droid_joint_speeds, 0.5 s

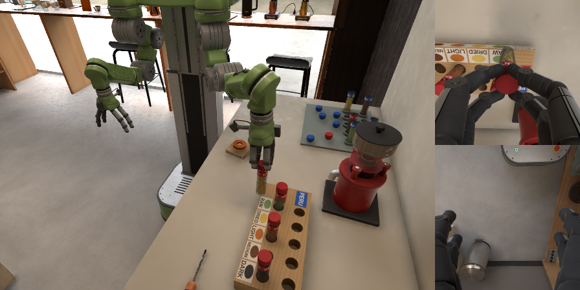R joints -2 -63 96 86 105 165 16, 341 -190 97, -1 0 -100, 0 100 0, 126, tips 18 -74 147, 18 74 147, -18 74 147, -18 -74 147. L joints 34 21 82 13 55 -148 24, 505 505 196, -1 10 -100, -100 -1 1, 1, tips 20 6 145, 18 -11 146, -18 -11 145, -18 9 146. Torso joints 649. Base. Camera 1090 594 711, -74 -29 -61, -34 94 -3

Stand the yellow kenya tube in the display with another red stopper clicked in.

[0.00, 0.02, 0.00, -0.03, 0.00, 0.00, 0.00, 0.00, 0.000, 0.000, 0.000, 0.000, 0.000, 0.000, 0.000, 0.000, 0.000, 0.000, 0.000, 0.000, -0.01, 0.02, -0.03, 0.00, -0.01, 0.01, 0.00, 1.00, 0.000, 0.000, 0.000, 0.000, 0.000, 0.000, 0.000, 0.000, 0.000, 0.000, 0.000, 0.000, 0.000, 0.038, -0.003, 0.000]
